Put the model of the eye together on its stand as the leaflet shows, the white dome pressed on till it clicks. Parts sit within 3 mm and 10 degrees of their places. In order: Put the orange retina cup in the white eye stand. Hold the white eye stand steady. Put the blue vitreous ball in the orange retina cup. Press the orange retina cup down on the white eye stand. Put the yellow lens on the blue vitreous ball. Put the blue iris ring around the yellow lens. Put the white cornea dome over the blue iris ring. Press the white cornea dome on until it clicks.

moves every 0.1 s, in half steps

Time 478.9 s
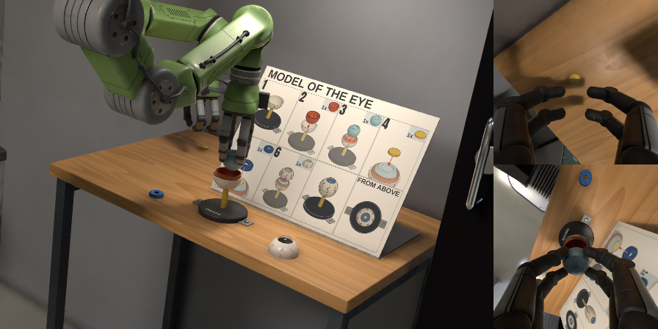C519 R512639642500600500515500599020t519483647i518519646m482521647r482480647e469596582 L493658737503600502536500407028t518522631i518478631m482478631r482522630e437575684

R488526500i501495498m501493497r501506498 L498498498
R496520499i501496499m501493498r501506498 L498498498
R498516498i501496499m501493498r501506498
R498512498i501496499m501493499r501506499
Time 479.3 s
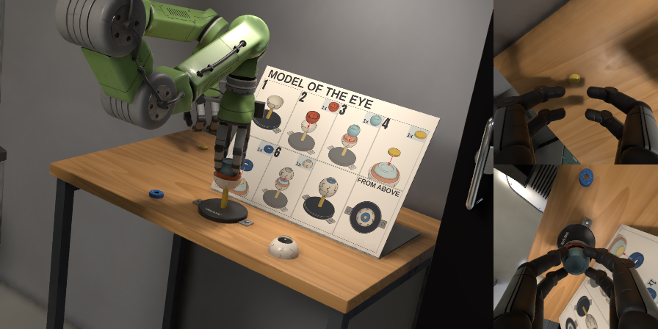C519 R512643642500600499515501599020t519483647i518519646m482521646r482480646e468598581 L493658737503600502536500407028t518522631i518478631m482478631r482522630e437575684

R498508498i501495499m501493499r501506499
Ri501495498m501493498r501506498
Ri501495499m501493498r501506498
Ri502495499m502493498r502506498
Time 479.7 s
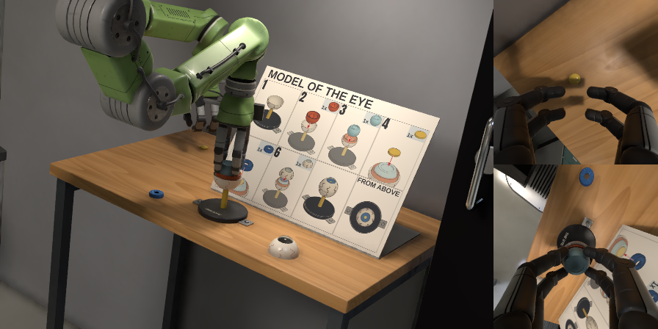C519 R512644642500600500515500599020t519483647i518519646m482521647r482480647e468598581 L493658737503600502536500407028t518522631i518478631m482478631r482522630e437575684

Ri502496499m502493498r502506498
R500500498t499503499i501496499m501495499r501504499 L498500498
Rt500501500i500499500m500498500r500501500 L498510500
R498498498t500499500i500501500m500501500r500499500 L498522500
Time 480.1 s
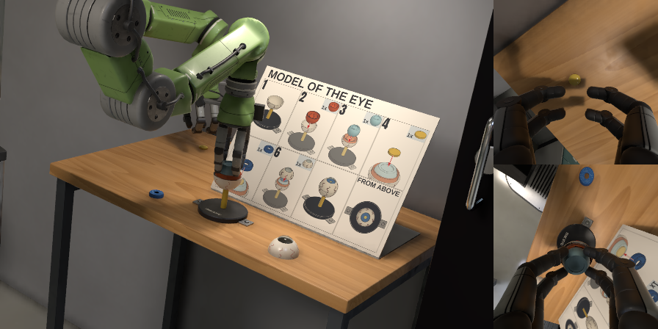C519 R512644642500600500515500599021t519482647i518519647m482522647r482479647e468598581 L493660737503600502536500407028t518522631i518478631m482478631r482522630e438575684

Rt500499500m500501500r500499500 L498536502
Rt500498500i500502500m500502500r500498500 L498544500
Rt500497500i500503500m500502500r500498500 L498538500
Rt500493500i500506500m500506500r500494500 L498528498
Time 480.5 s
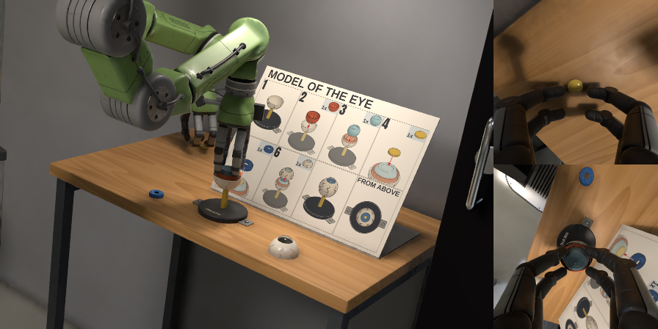C519 R512644642500600500515500599027t519479647i518522647m482524647r482477647e468598581 L493668737503600501536500407028t518522631i518478631m482478631r482522630e440574687

Rt500492500i500507500m500508500r500494500 L498518500
R498496498t500498500i500501500m500501500r500500499 L498510498t500498500i500503500m500503500r500497500
R498486498t500496500i500504500m500504500r500497500 L498502498t500495500i500505500m500505500r500495500
R500474498t500492500i500508500m500508500r500492500 Li500505500m500505500
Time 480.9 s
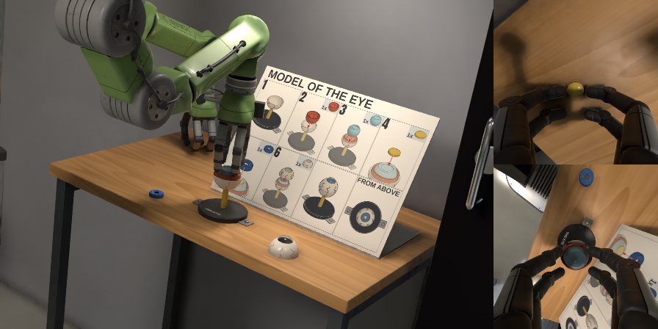C519 R512642642500600500515500599038t519473647i518527647m482529647r482473647e468598581 L493671737503600501536500407022t518519631i518481631m482481631r482519630e441574688

R506464489t500486499i500514500m500514499r500486500 Lt500496500i500505500m500505500r500495500
R517460477m500510499 Li500505500m500505500r500495500
R533460458m500505500 Lt500502500i500501500m500505500r500495500
R549468440m500501500 Lm500505500r500495500
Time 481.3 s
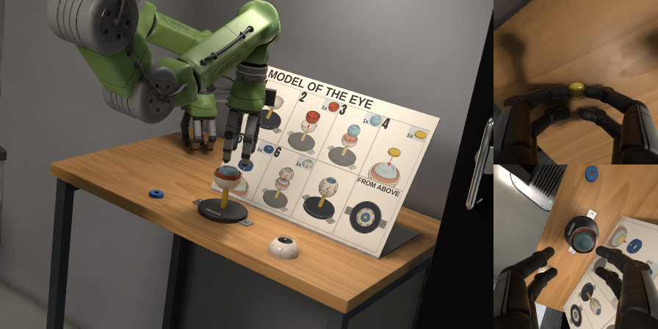C519 R517634635500600500515500599063t519460646i518539647m482540647r482461647e469595580 L493671737503600502536500407018t518518631i518484631m482486631r482513630e441574688

R557488428 Lm500505500r500495500
R563510421 Li500499500m500505500r500495500
R562532423 Lm500505500r500495500
R558546426 Lm500505500r500495500
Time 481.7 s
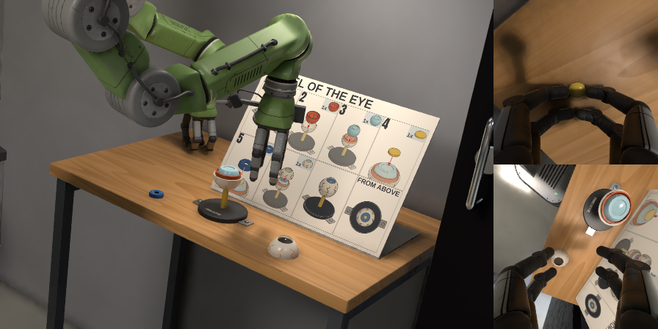C519 R531638619500600500515500599063t519460646i518539647m482540647r482460646e470595576 L493671737503600502536500407020t518519631i518483631m482492631r482508631e441574688

R552558435 Lt500497499i500502499m500501499r500499499
R544566443 Lt500494498i500506497m500504497r500497497
R533560456500500498500 Lt500493500i500505500m500503499r500497500
R525546466 Lt500498500i500501500m500502500r500499500
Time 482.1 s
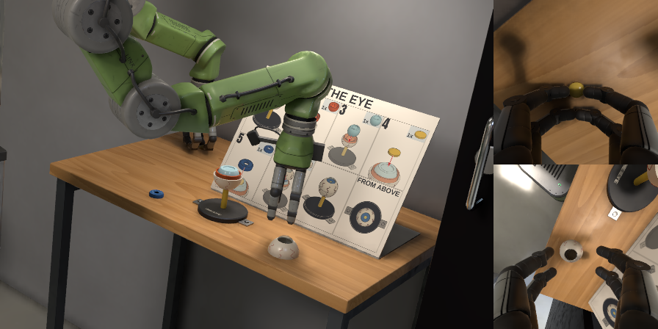C519 R540650608499600500515500599063t519460646i518539647m482540647r482460646e471599574 L493671737503600502536500407017t518516631i518484631m482493631r482507631e441574688

R516532479 Lt500496498i500505497m500504498r500496498
R508518489 Li500507496m500505497r500495497
R501508496 Lt500495498i500508496m500506497r500494497
hold
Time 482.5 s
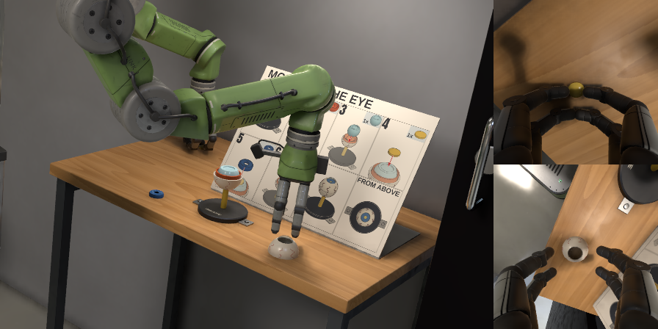C519 R542654606500600500515500599063t519460646i518539647m482540647r482460646e472600574 L493671737503600502536500407017t518516631i518484631m482494630r482506630e441574688

R498498500 Li500507497
hold
L496498497
L496488497
L496474497
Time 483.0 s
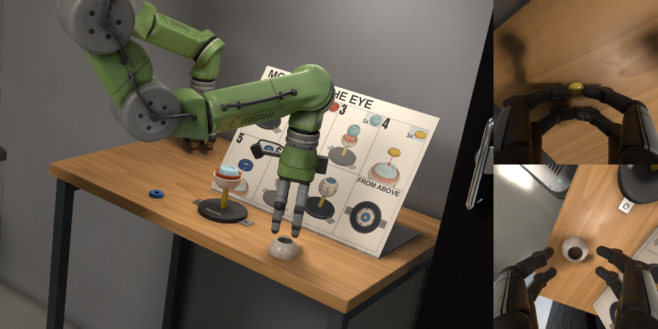C519 R542654606500600500515500599063t519460646i518539647m482540647r482460646e472600573 L493670737503600502536500407017t518516631i518484631m482494631r482506630e441574687

L498464489500502500500
R498498498 L499458475500504500500
L502454451500508500500
L503450431498510500500
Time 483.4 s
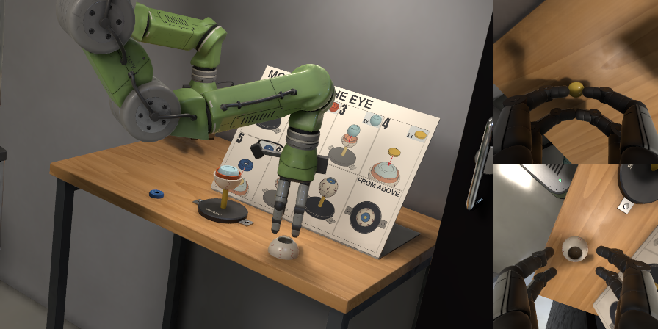C519 R542654606500600500515500599063t519460646i518539647m482540647r482460646e472600573 L494661732504600502533501406016t518516631i518484631m482494631r482506630e436578680

L504450417498512502500
L504452409500514502500
L505458405500516500500
L505460403498518500500
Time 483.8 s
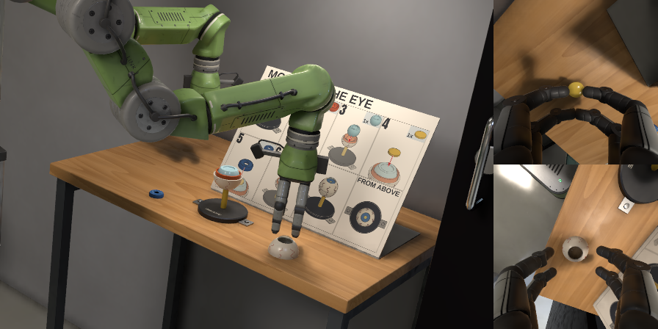C519 R542654606500600500515500599063t519460646i518539647m482540647r482460646e472600574 L495651713504600502523501403016t518516631i518484631m482494631r482506630e429581667

L505464403498518502500
L505466403498518502500
L505468401498518502500
L506472399498516502500
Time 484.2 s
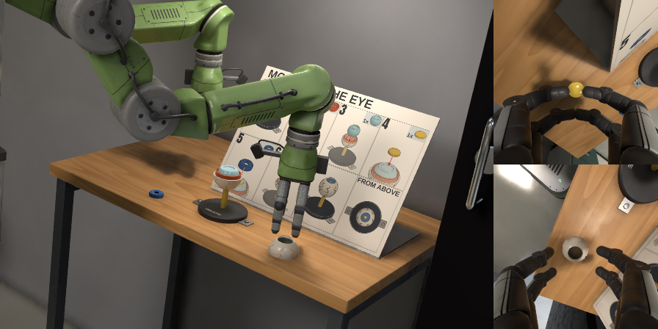C519 R542654606500600500515500599063t519460646i518539647m482540647r482460646e472600574 L496643692504600501510501400016t518516631i518484631m482494631r482506630e424582657

L506474399498516502500
L506476399498518502500
L506480399500518500500
L506486399500516500500
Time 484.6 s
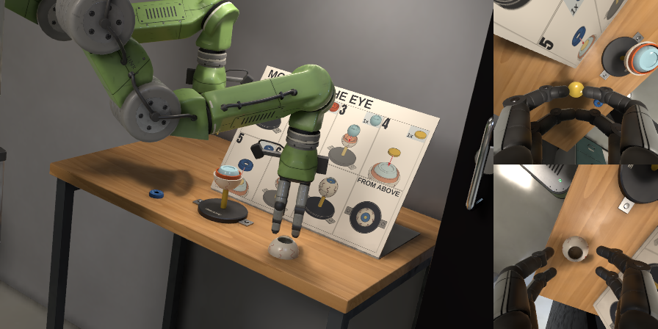C519 R542654606500600500515500599063t519460646i518539647m482540647r482460646e472600574 L497638670504600501497501400016t518516631i518484631m482494631r482506630e421581649

L505490401498514502500
L505492405498514502500
L503494421498510500500
L502498439498508500500
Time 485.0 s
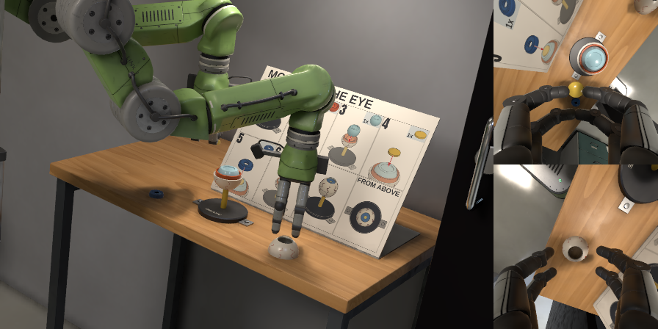C519 R542654606500600500515500599063t519460646i518539647m482540647r482460646e472600574 L499637650503600500487501401016t518516631i518484631m482494631r482506630e420581644

L500500461
L498500477498502500500
L498498489
hold
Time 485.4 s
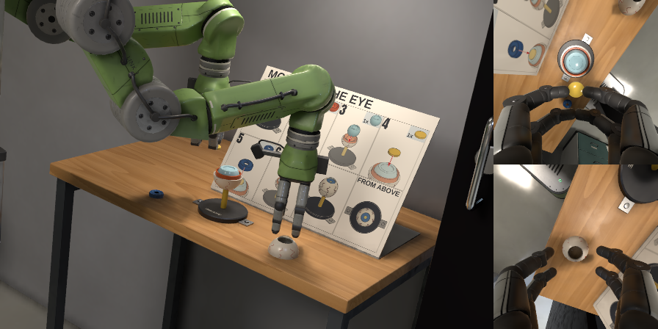C519 R542654606500600500515500599063t519460646i518539647m482540647r482460646e472600574 L499637644503600500485500401016t518516631i518484631m482494631r482506630e420581643

hold
hold
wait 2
Lt500495497i500507498
hold
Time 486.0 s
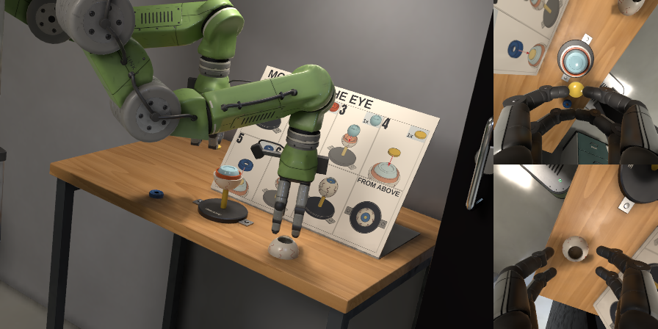C519 R542654606500600500515500599063t519460646i518539647m482540647r482460646e472600574 L499637644503600499485500401016t518516631i518484631m482494631r482506630e420581643

hold
hold
hold
L498500502
hold
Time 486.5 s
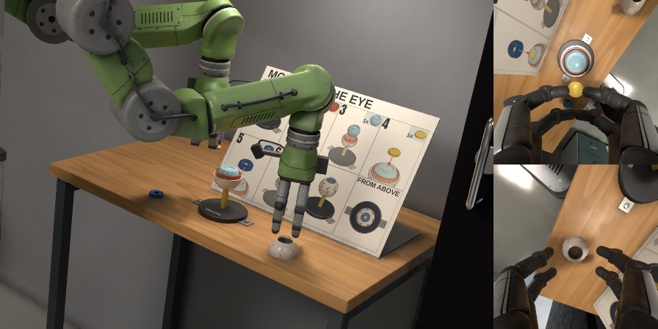C519 R542654606500600500515500599063t519460646i518539647m482540647r482460646e472600574 L499637644503600499485500401016t518516631i518483632m482494631r482506630e420581643

hold
hold
L509502498
L523508496
L534514494
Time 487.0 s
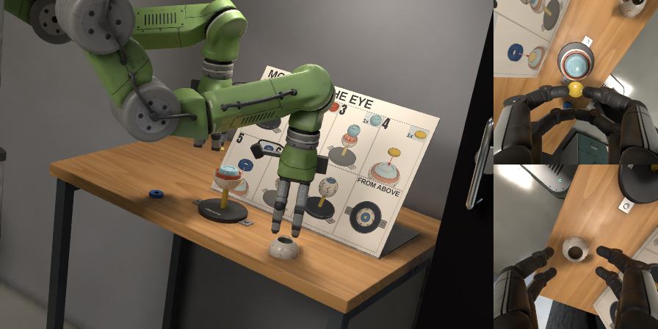C519 R542654606500600500515500599063t519460646i518539647m482540647r482460646e472600574 L502638644503600499485500401016t518516631i518483632m482494631r482506630e423581643

L536520495
L525524497
L509526498
L498522500
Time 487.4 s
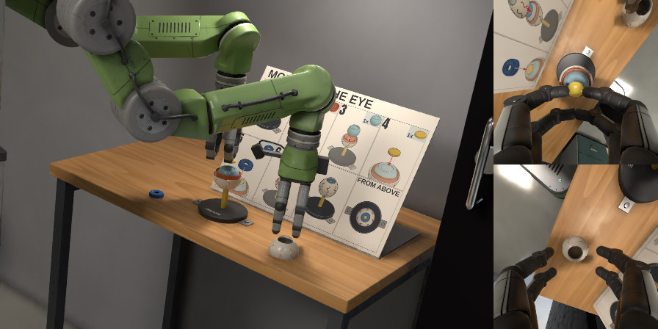C519 R542654606500600500515500599063t519460646i518539647m482540647r482460646e472600574 L508643643503600499485500401016t518516631i518483632m482494631r482506630e428582642

L496514499
L498510500
L498508500
hold
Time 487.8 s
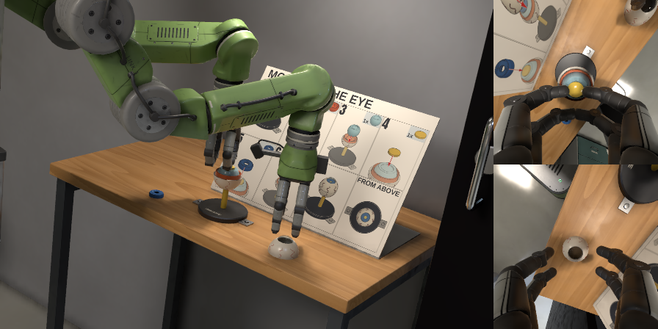C519 R542654606500600500515500599063t519460646i518539647m482540647r482460646e472600574 L507646643503600499485500401016t518516631i518483632m482494631r482506630e428583642

L498500502
Li500508496
hold
Lt500497498i500506497m500504498r500496498
Lt500499499i500502499m500502499r500499499
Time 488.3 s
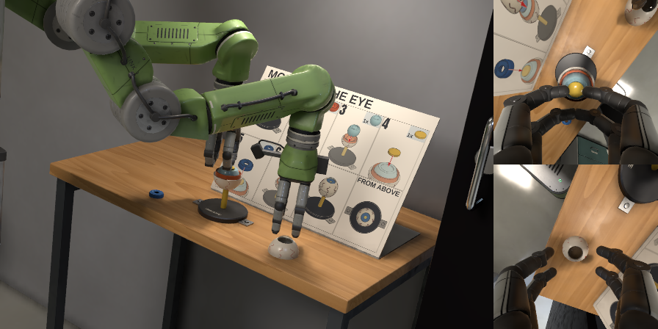C519 R542654606500600500515500599063t519460646i518539647m482540647r482460646e472600574 L508646643503600499485500401016t518516631i518483632m482494631r482506630e428583642

L498498500t500501500i500499500m500499500r500501500
Li500498500r500501500
Lt500502500i500497500m500498500r500502500
Lt500505500i500495500m500491500r500509500
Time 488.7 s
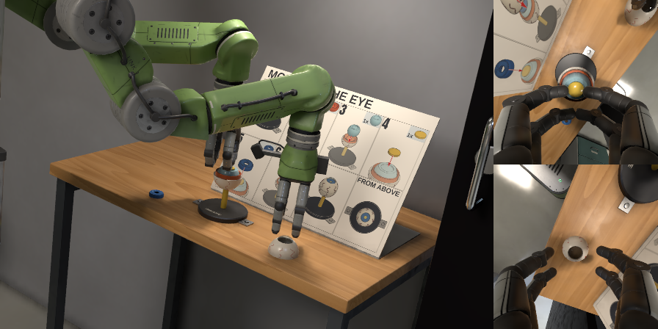C519 R542654606500600500515500599063t519460646i518539647m482540647r482460646e472600574 L508646643503600499485500401019t518517631i518482632m482492631r482508631e428583642

Lt500505500i500495499m500488500r500512500
Lt500502500i500498499m500489500
Li500501499r500506500
hold
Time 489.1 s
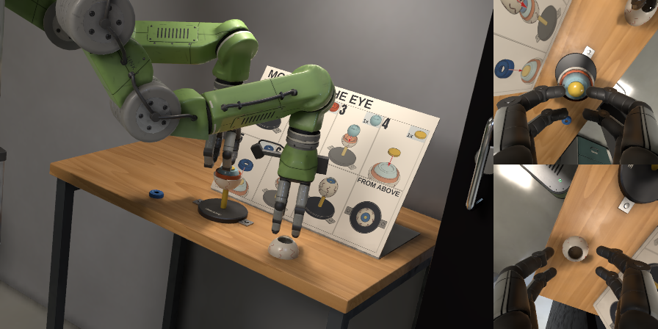C519 R542654606500600500515500599063t519460646i518539647m482540647r482460646e472600574 L508646643503600499485500401026t518521631i518478631m482481631r482519631e428583642

hold
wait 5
L498496500t500501500i500498500m500498500r500502500
L498486500t500503500i500497500m500497500r500503500
L496476501r500503500
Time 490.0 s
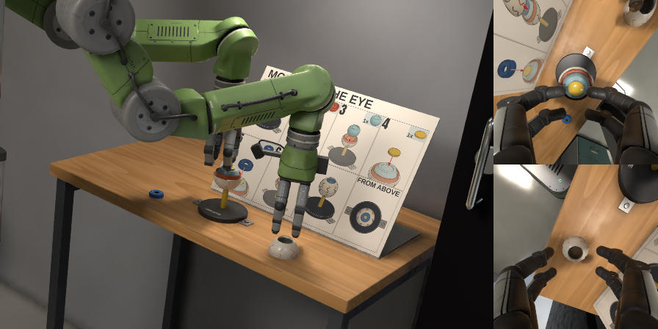C519 R542654606500600500515500599063t519460646i518539647m482540647r482460646e472600574 L508644643504600499485500401028t518522631i518478631m482478631r482522631e428583642

L487466504
L478460506
L463462511
L450470517502500502500
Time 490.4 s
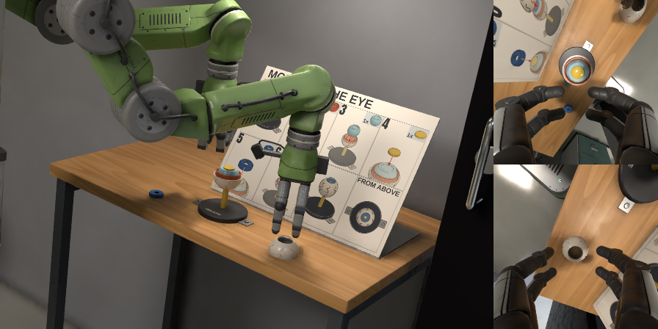C519 R542654606500600500515500599063t519460646i518539647m482540647r482460646e472600574 L502637645504600499485500401030t518523631i518477631m482477631r482523631e424581643

L436492522
L430516525
L430538525499500504500
L434554524
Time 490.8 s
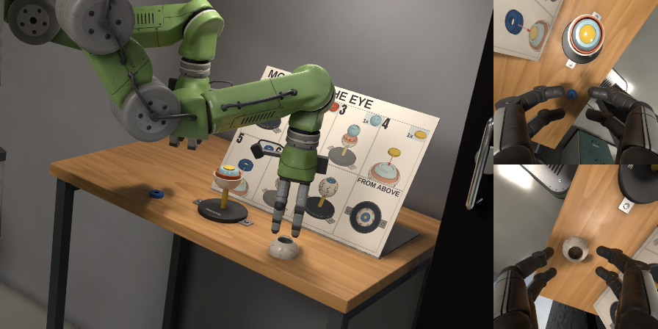C519 R542654606500600500515500599063t519460646i518539647m482540647r482460646e472600574 L488641650502600499485500401030t518523631i518477631m482477631r482523631e411584643

L443564519501500504500e453516499
L452568517e462514498
L463560511
L472546509
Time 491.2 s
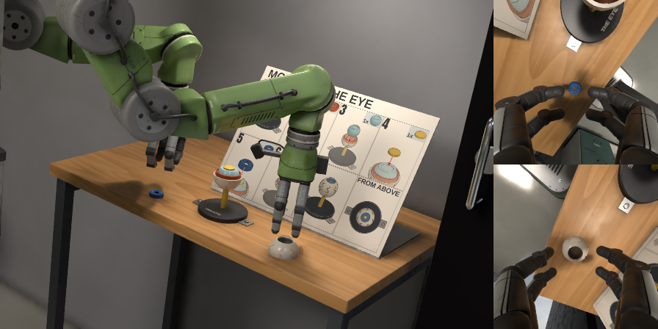C519 R542654606500600500515500599063t519460646i518539647m482540647r482460646e472600574 L479655653500600500485500401030t518523631i518477631m482477631r482523631e402587643

L483528505
L489518502
hold
hold
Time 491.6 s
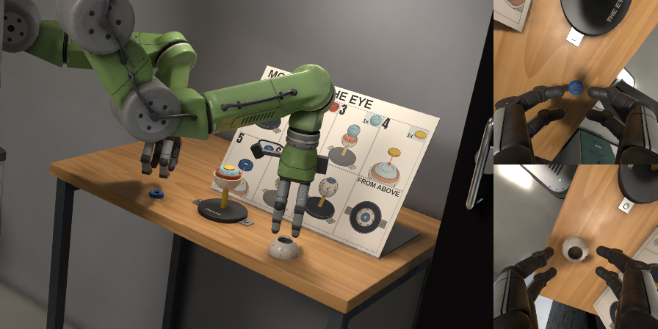C519 R542654606500600500515500599063t519460646i518539647m482540647r482460646e472600574 L477658654501600500485500401030t518523631i518477631m482477631r482523631e400589643

hold
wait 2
L496512499
L496526499
L496538499500500502500
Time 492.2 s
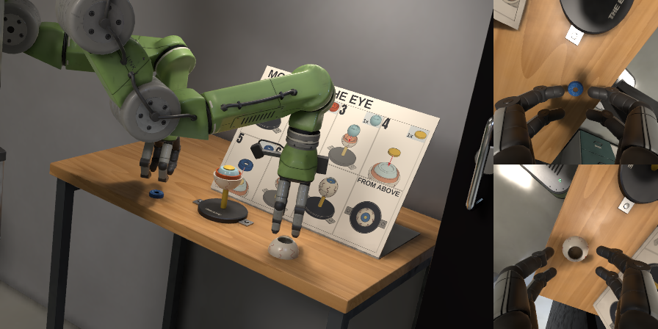C519 R542654606500600500515500599063t519460646i518539647m482540647r482460646e472600574 L477661654500600500485500401030t518523631i518477631m482477631r482523631e400589643

L498544500
L498538500
L498528500
L498520500
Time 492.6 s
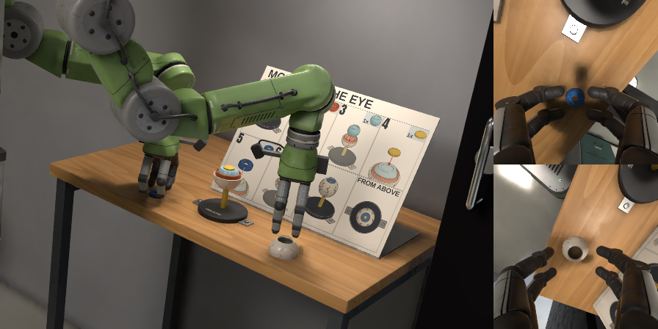C519 R542654606500600500515500599063t519460646i518539647m482540647r482460646e472600574 L477670654499600500485500401030t518523631i518477631m482477631r482523631e402592643

L498512500
L498504500
hold
hold
L498500500t500495500i500503500m500503500r500497500
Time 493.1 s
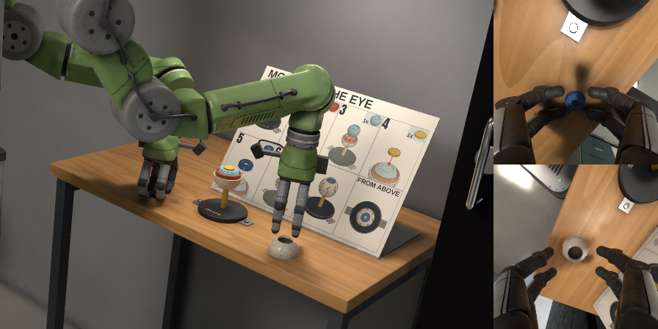C519 R542654606500600500515500599063t519460646i518539647m482540647r482460646e472600574 L477671654500600500485500401030t518523631i518477631m482477631r482523631e402592643

Lt500493500i500506500m500505500r500495500
Lm500505500r500495500
Li500506500m500506500r500495500
Lt500498500i500506500m500506500r500495500
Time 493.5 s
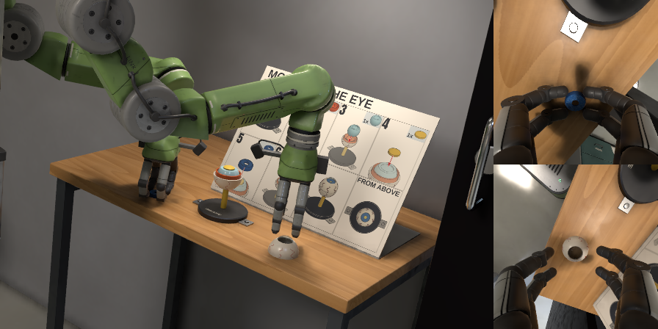C519 R542654606500600500515500599063t519460646i518539647m482540647r482460646e472600574 L477671654500600500485500401018t518517631i518483631m482482631r482518631e402592643

Li500506500m500506500r500495500
Lt500497500i500506500m500506500r500495500
Lt500497500i500506500m500506500r500495500
Lt500496500i500506500m500506500r500495500
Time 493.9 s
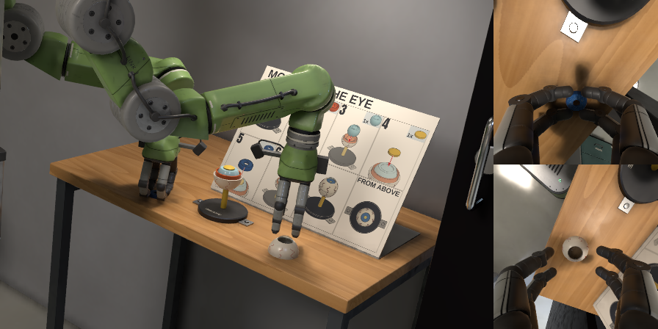C519 R542654606500600500515500599063t519460646i518539647m482540647r482460646e472600574 L477671654500600500485500401009t518514631i518489631m482489631r482513631e402592643

Lt500496499i500506499m500506499r500495499
Lt500500499i500506499m500501499r500494499
Li500506498r500493499
hold
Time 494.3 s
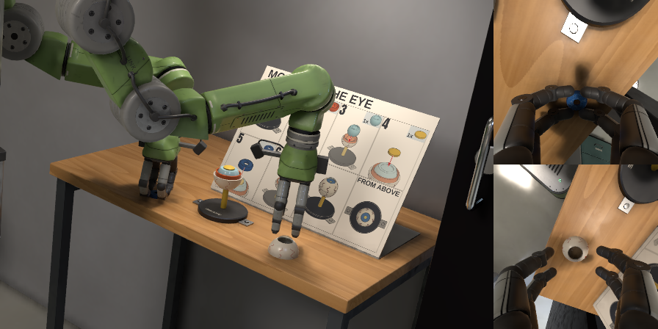C519 R542654606500600500515500599063t519460646i518539647m482540647r482460646e472600574 L477671654500600500485500401007t519513631i518490633m482490632r482512632e402592643

hold
Lt500499500i500504497m500502499r500496498
Lt500497499i500507495m500505497r500493496
Lt500496498i500509494m500507496r500491495
hold
Li500509495
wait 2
L496490499
L498476500
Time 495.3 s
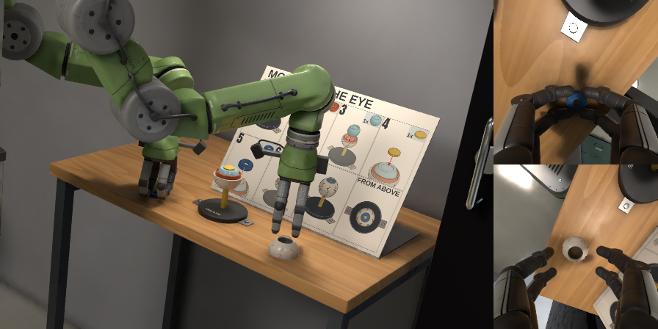C519 R542654606500600500515500599063t519460646i518539647m482540647r482460646e472600574 L476670654499600500485500401007t519513630i518490633m482490631r482512632e402592643

L505460497
L513448494
L529436487
L544428482
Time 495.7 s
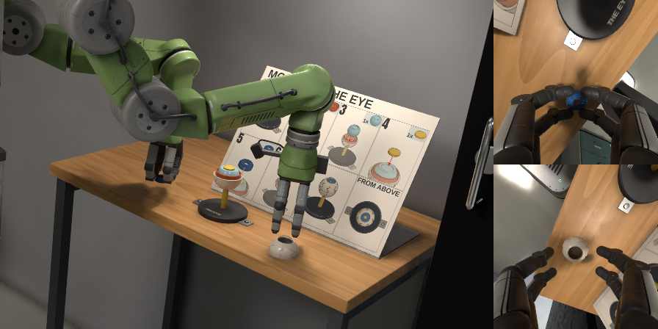C519 R542654606500600500515500599063t519460646i518539647m482540647r482460646e472600574 L480660653500600500485500401007t519513630i518490633m482490631r482512632e404589643

L555426478
L562426476
L562434476
L560442477
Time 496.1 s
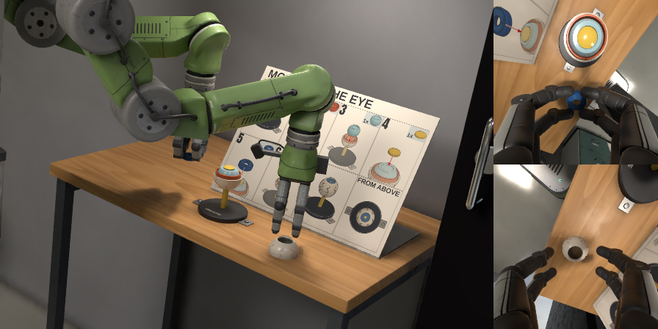C519 R542654606500600500515500599063t519460646i518539647m482540647r482460646e472600574 L493644648500600500485500401007t519513630i518490633m482490631r482512632e416584643

L551456480
L540468483
L525480489
L513488494
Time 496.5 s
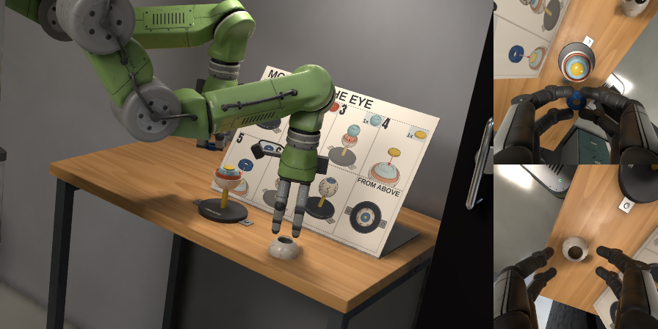C519 R542654606500600500515500599063t519460646i518539647m482540647r482460646e472600574 L503637644499600500485500401007t519513630i518490633m482490631r482512632e426579643

hold
L498498500
L496500499
hold
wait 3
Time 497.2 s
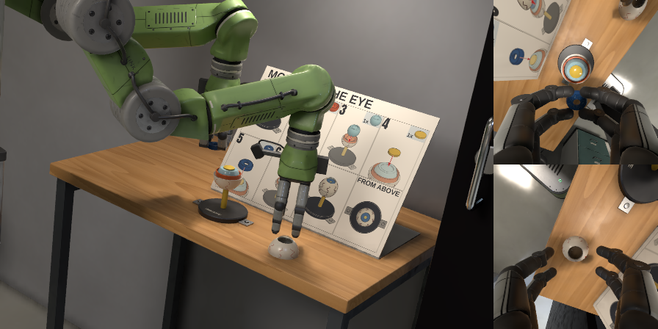C519 R542654606500600500515500599063t519460646i518539647m482540647r482460646e472600574 L503637644500600500485500401007t519513630i518490633m482490631r482512632e427579642

L511502498
L525508497
L536514495
L536518495
